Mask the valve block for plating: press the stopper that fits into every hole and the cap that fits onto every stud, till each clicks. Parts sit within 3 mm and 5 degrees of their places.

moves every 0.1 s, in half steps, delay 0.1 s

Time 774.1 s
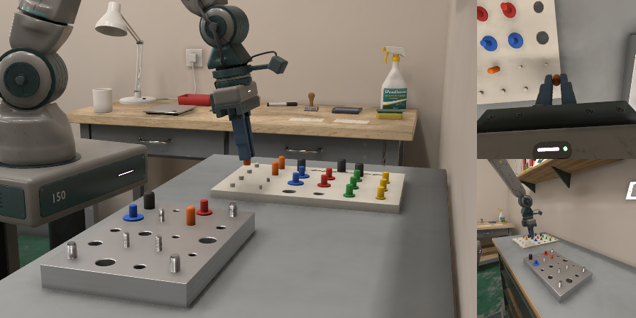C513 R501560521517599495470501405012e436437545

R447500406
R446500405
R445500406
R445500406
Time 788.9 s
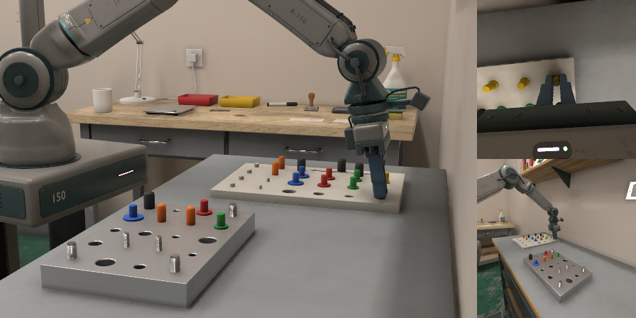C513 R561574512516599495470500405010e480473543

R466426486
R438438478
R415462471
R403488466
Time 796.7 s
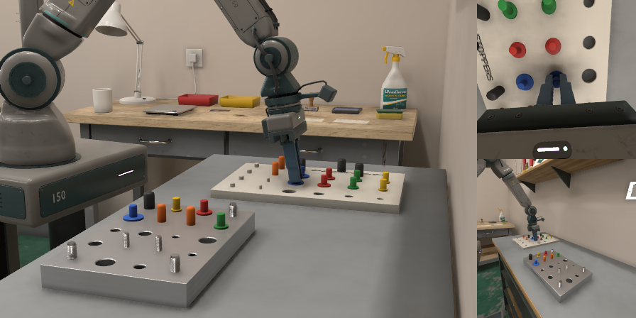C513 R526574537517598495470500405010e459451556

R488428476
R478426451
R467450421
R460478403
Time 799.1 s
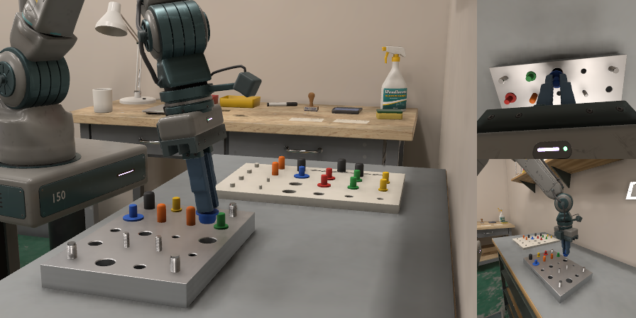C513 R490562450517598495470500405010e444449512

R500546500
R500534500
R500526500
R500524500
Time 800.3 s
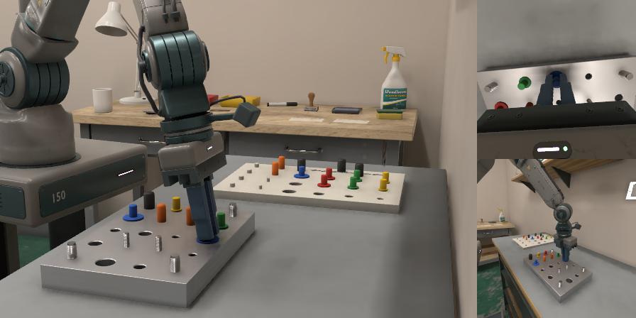C513 R490571450517598495470500405010e448453509

hold
R498496501501500502521
hold
hold
hold
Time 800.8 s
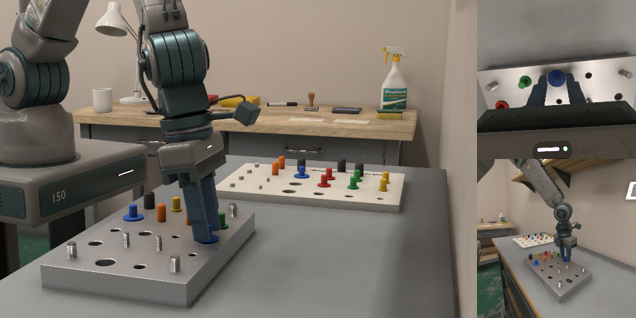C513 R489570450516599495470500405031e448453509

R501488502
R501462502
R514452520
R532464556
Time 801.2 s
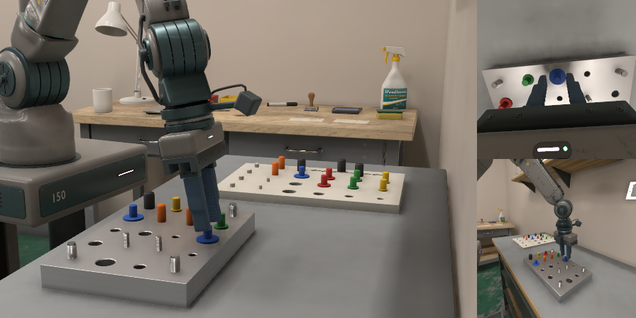C513 R490565450516599495470500405031e447451510

R551484585
R557496596
R555500594
R555500594
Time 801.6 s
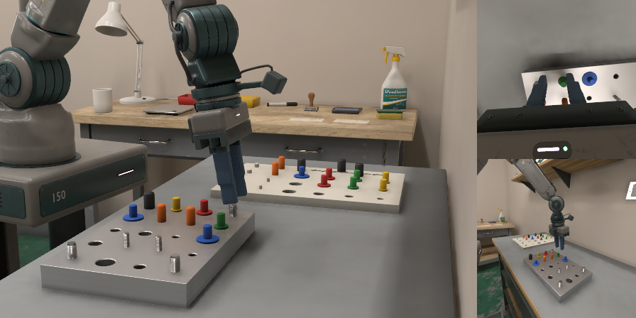C513 R500562467516599495470500405031e447447520

R557500596
R557500596
R557500596
R555500594
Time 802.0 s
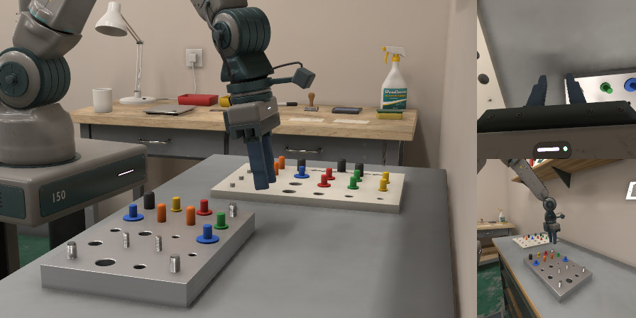C513 R511562486516599495470500405031e451446530

R554500595e518506555
R554500595e520508556
R557500596
R557500596
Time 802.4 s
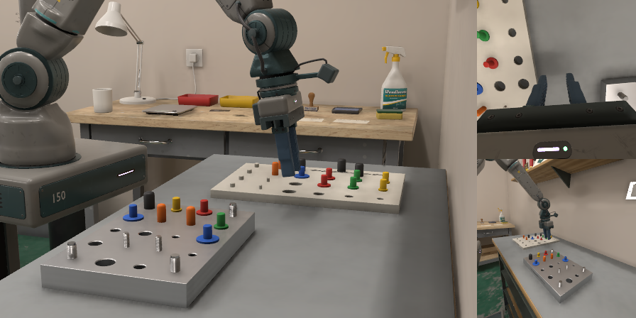C513 R522562506516599495470500405031e454447541

R555500594
R555498594
R549504586
R542512571
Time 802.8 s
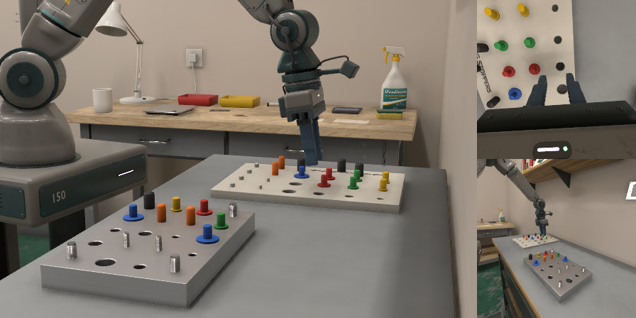C513 R532562523516599495470500405031e459450551

R528514547
R513508523
hold
hold
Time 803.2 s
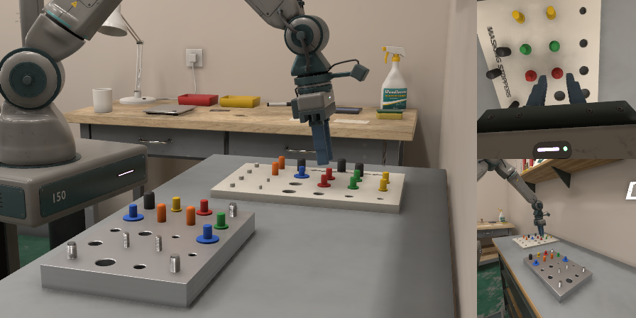C513 R539564533516599494470500405031e462454557

hold
hold
R499524498
R499546498
R502552499
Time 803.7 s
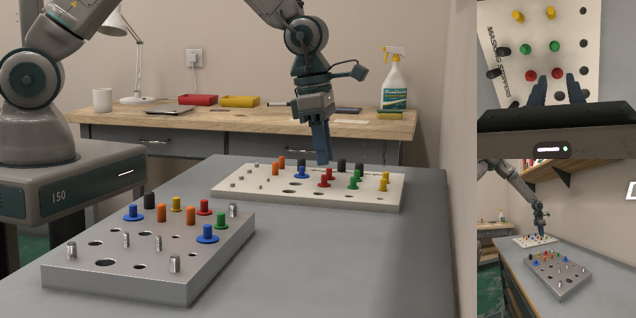C513 R539566533516599495470500405031e463454556

R502540499
R499522498
hold
R500500500
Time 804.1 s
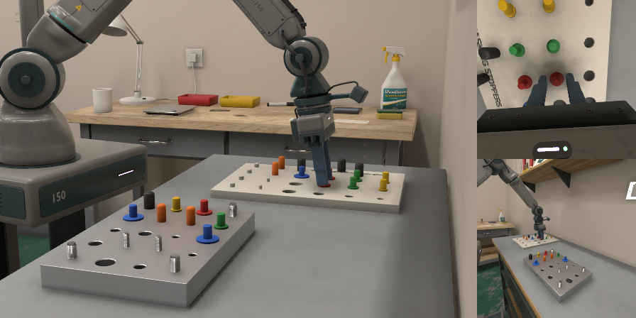C513 R539574533516599495470500405031e467458556

hold
R500500500502500499469
hold
hold
hold
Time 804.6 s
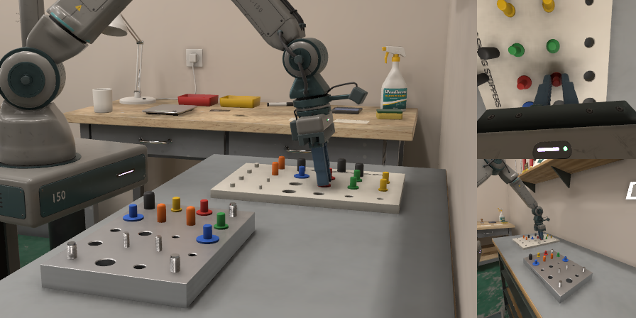C513 R539574533516599495470500405011e467457555

R500496500
R500472500
R497446497
R483428483e458464503
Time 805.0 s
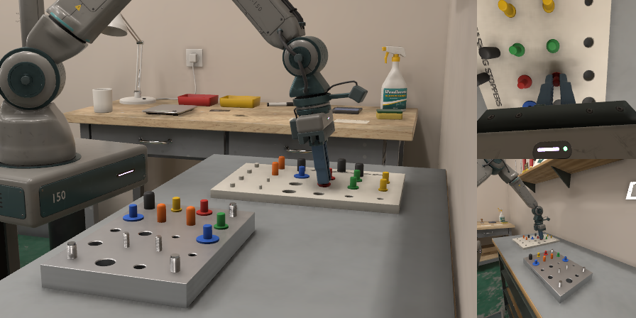C513 R539573533516599495470501405010e466457555

R464426462
R445450442
R431476424498500501500
R425496417
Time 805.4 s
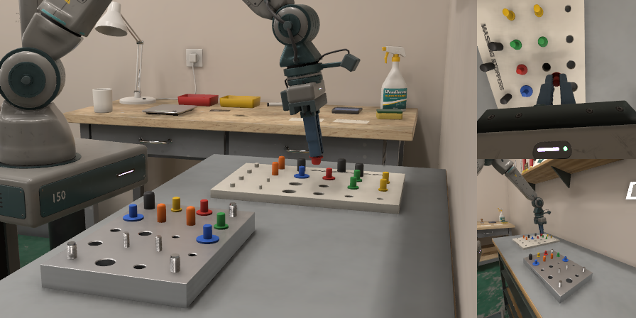C513 R534560528517598495470501405010e456449553

R425498417
R422500416
R423500418
R423500418
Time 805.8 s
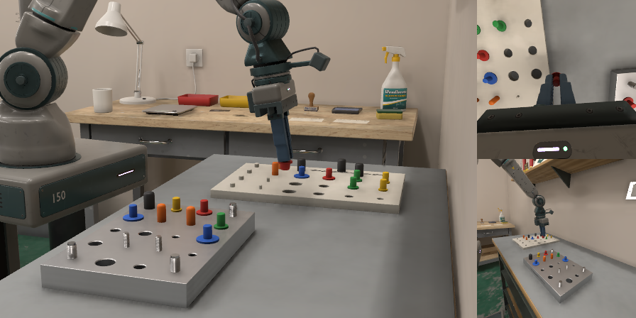C513 R519558512517598495470500405010e448443544

R423500418
R425500417
R423500418
R423500418
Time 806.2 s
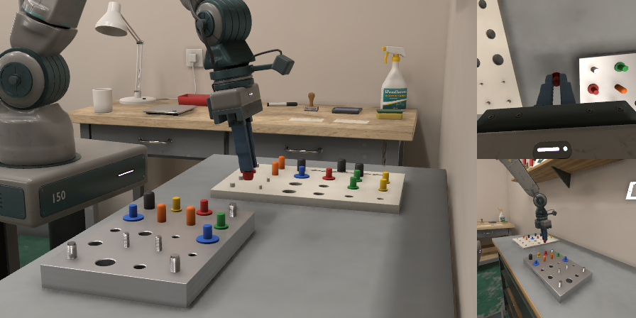C513 R501558493517598495470500405010e441440536

R423500418
R423502418e484498467
R425500417
R423500418
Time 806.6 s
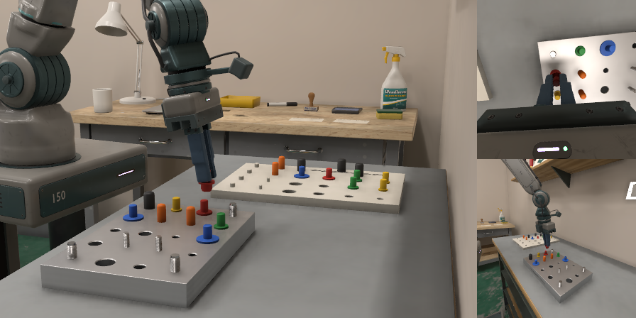C513 R485559476517598495470501405010e436439528

R426502418
R436510431
R451518449
R473514473
